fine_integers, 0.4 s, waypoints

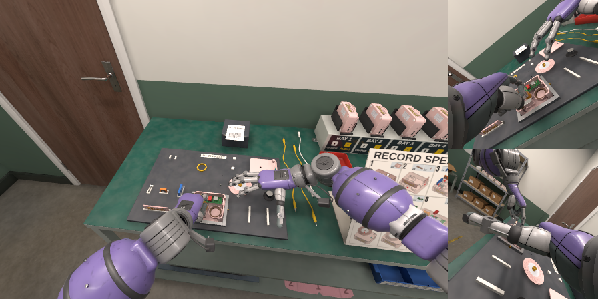R 443 -70 79, 2 35 -94, 4 93 35, 96, tips 120 15 55, 29 110 121, 5 143 110, -17 134 106. L 364 107 72, 12 -1 -99, -99 4 -12, 0, tips 33 -78 95, 29 -110 121, 5 -40 64, -10 -37 59. Base. Head 5 45. Camera 103 7 624, 71 6 -70, 8 -100 0
44309,-7037,7931,585,30814,5635,9600,12006,1478,5528,2896,11048,12083,486,14279,10989,-1680,13351,10551,36431,10689,7180,-21230,22006,-1335,0,3253,-7799,9489,2906,-10998,12123,544,-4033,6400,-966,-3738,5889,0,0,0,801,7811

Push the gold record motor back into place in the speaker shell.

44212,-6619,7854,515,30843,5587,9600,12020,1462,5531,2896,11031,12089,465,15321,10201,-1778,14480,9752,36287,10796,7107,-21215,22021,-1363,0,3245,-7793,9487,2924,-10992,12109,542,-4035,6390,-963,-3741,5880,-9,-22,-2,797,7811
